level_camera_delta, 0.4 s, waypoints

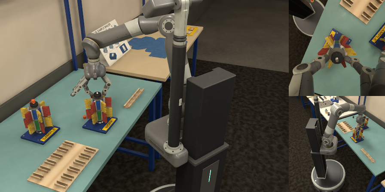R -259 773 1340, 0 100 1, -99 0 -11, 46, tips 0 -36 176, 30 125 157, 0 33 178, -30 121 160. Base. Camera 986, 0 51 86, 100 1 0

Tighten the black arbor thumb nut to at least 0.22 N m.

R499500501500407498499t500500500i500500500m500500500r500503497
